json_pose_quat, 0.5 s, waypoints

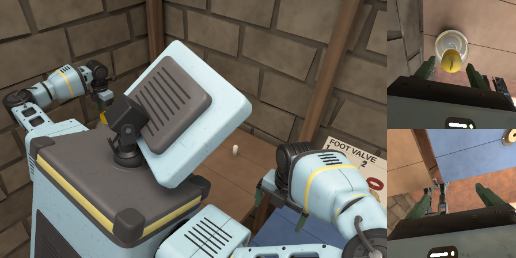R 321 -289 307, 0 0 -100, 0 -100 0, 110. L 378 577 202, 0 0 -100, -3 -100 0, 75. Base. Camera -197 -418 969, 60 50 -62, 65 -76 2
{"right": {"position": [0.321, -0.289, 0.307], "rotation": [0.000, 1.000, 0.000, 0.000], "gripper": 0.110}, "left": {"position": [0.378, 0.577, 0.202], "rotation": [0.001, -1.000, 0.013, -0.002], "gripper": 0.075}, "base": [0.000, 0.000, 0.000]}

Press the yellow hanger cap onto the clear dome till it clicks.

{"left": {"position": [0.353, 0.616, 0.277]}}
